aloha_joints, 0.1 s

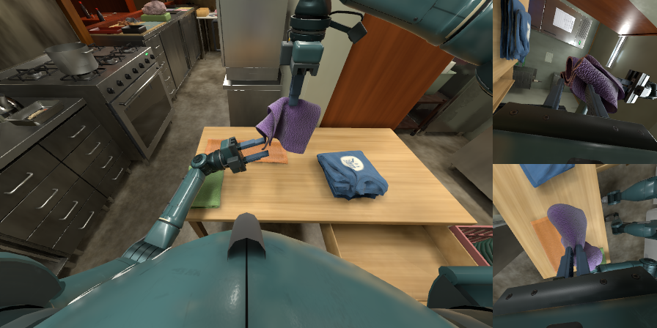R joints 108 26 -87 82 105 -103 -27, 493 -114 1152, -1 -1 -100, -100 9 1, 7. L joints 21 2 -18 77 115 -67 -172, 483 -51 998, 7 -95 31, 11 32 94, 41. Torso joints 424. Base. Head 0 49. Camera 107 0 1349, 66 0 -75, 0 -100 0
[0.371, 0.036, -0.322, 1.348, 2.012, -1.167, -3.005, 0.37, 1.887, 0.460, -1.524, 1.430, 1.834, -1.802, -0.471, 0.06, 0.424, 0.000, 0.000, 0.000, 0.001, 0.851]

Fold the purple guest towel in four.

[0.368, 0.032, -0.324, 1.357, 2.006, -1.155, -2.998, 0.30, 1.886, 0.460, -1.523, 1.429, 1.835, -1.803, -0.476, 0.04, 0.424, 0.000, 0.000, 0.000, 0.002, 0.851]
